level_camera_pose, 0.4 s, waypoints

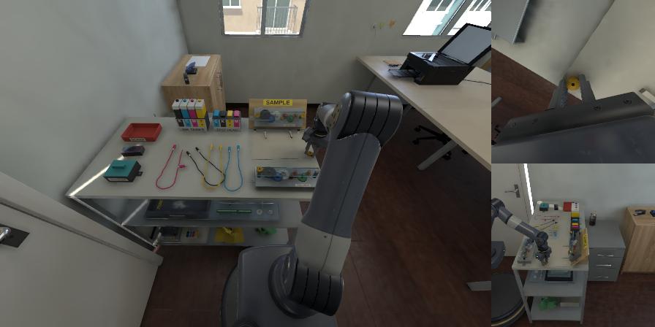R 313 576 550, 0 100 0, -79 0 61, 25. Base. Head 0 50. Camera 594, 0 77 64, 100 0 0
R578644388500600500421500561025 B500500500 E500500

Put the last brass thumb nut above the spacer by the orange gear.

R578642386500600500418500557001
